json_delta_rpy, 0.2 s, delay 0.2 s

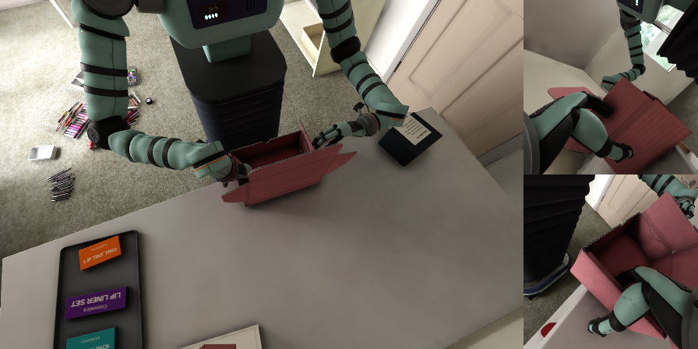R 386 -111 824, 0 -25 -97, 4 97 -25, 61, tips 13 2 104, 18 76 105, 4 77 105. L 394 146 890, 3 -70 -71, -4 71 -70, 61, tips 13 -2 104, 18 -75 105, 4 -76 106. Base. Camera 656 -141 1473, -38 15 -91, 36 93 0

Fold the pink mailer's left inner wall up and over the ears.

{"right": {"grip": 0.78}, "left": {"position": {"x": 0.7, "y": -8.6, "z": -8.9}, "rotation": {"roll": 3.8, "pitch": 0.1, "yaw": -1.4}, "grip": 0.77, "index": {"index_x": 0.3, "index_y": -1.6, "index_z": 0.1}}}
